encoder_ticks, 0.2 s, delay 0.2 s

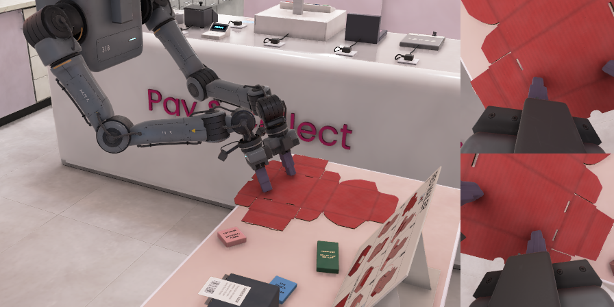R joints 28 -1 -28 76 -5 -81 -5, 625 -59 19, 39 -1 -92, 56 -79 25, 0. L joints 34 0 -24 68 -26 -77 11, 652 71 19, 38 -1 -93, -57 -79 -22, 0. Torso joints 464. Base. Camera 1163 -1378 795, -40 81 -43, 89 45 1
2365,2032,1733,2912,1992,1125,1989,0,2435,2050,1774,2822,1752,1167,2176,0,464,0,0,2048

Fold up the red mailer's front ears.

2358,2025,1774,2953,1992,1076,1993,0,2418,2046,1809,2875,1752,1114,2194,0,463,0,0,2048
